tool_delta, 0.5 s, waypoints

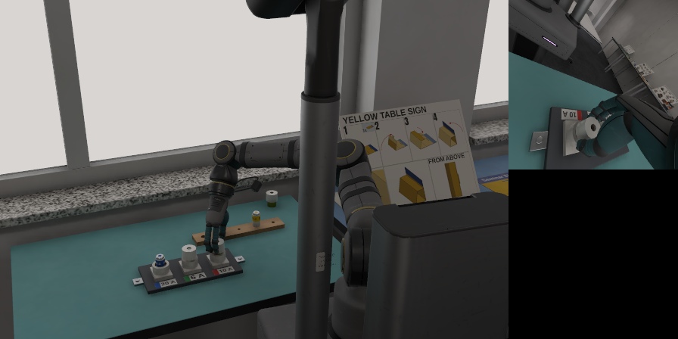R -92 733 1227, -1 100 0, -35 -1 -93, 32, tips 12 17 105, 20 62 105, 5 62 105. Base. Camera 792, 0 40 92, 100 1 0

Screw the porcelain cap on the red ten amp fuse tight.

R500501502500501470482t501509499i500497500m500494499 B500500500
